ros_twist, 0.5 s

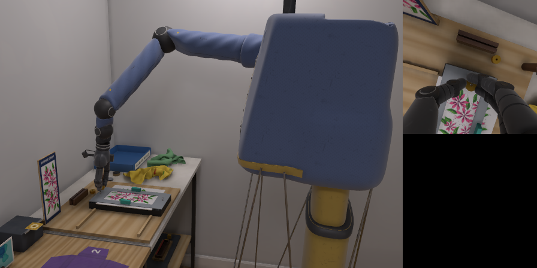R 834 -92 105, 15 -3 -99, 34 -94 8, 8, tips 0 -19 176, 15 2 174, -15 22 179. Base. Camera -33 1207 778, 28 -92 -27, -95 -30 2

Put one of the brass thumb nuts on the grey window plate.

twist: {linear: {x: 0.008, y: -0.001, z: -0.002}, angular: {x: -0.10, y: -0.40, z: -0.01}}
gripper: {position: 0.000}
thumb: {thumb_x: 0.000, thumb_y: 0.000, thumb_z: 0.000}
index: {index_x: 0.000, index_y: 0.000, index_z: 0.000}
middle: {middle_x: 0.000, middle_y: 0.000, middle_z: 0.000}
cmd_vel: {linear: {x: 0.000, y: 0.000}, angular: {z: 0.000}}
